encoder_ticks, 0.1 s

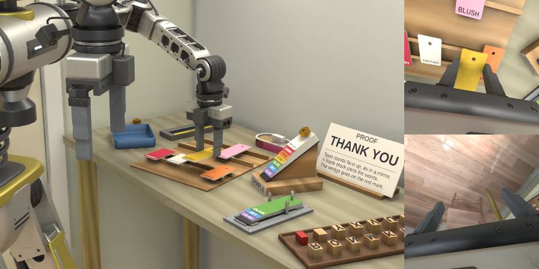R joints -10 129 21 116 -52 80 -147, 351 -305 330, 0 0 -100, 0 100 0, 110. L joints 93 82 -116 112 -99 69 95, 346 391 68, 0 0 -100, 89 -45 0, 45. Torso joints 436. Base. Camera 674 -1071 608, -22 92 -32, 97 23 1
1929,3518,2285,3364,1455,2955,377,110,3103,2982,732,3324,927,2831,3128,45,436,0,0,2048

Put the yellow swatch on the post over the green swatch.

1927,3516,2282,3368,1450,2949,379,110,3119,2871,736,3267,966,2838,3146,44,440,0,0,2048
